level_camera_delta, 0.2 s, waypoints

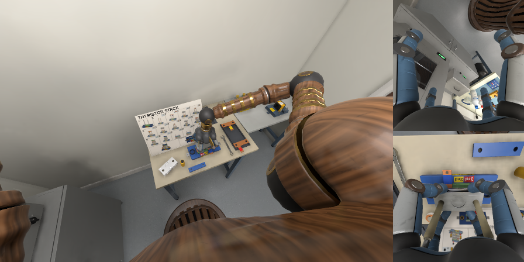R 55 773 432, 1 100 -1, -91 1 41, 73, tips 0 -47 177, 45 -3 178, -3 46 177, -46 4 178. L -522 335 -185, 0 100 0, 93 0 38, 195, tips 0 110 179, 110 0 179, 0 -110 179, -110 0 179. Base. Head -22 55. Camera 850, 0 82 57, 100 0 0

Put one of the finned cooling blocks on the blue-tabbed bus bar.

R500500500500500500485t500509497i486507495m507487495r514492495 L500500500 B500500500 E500500
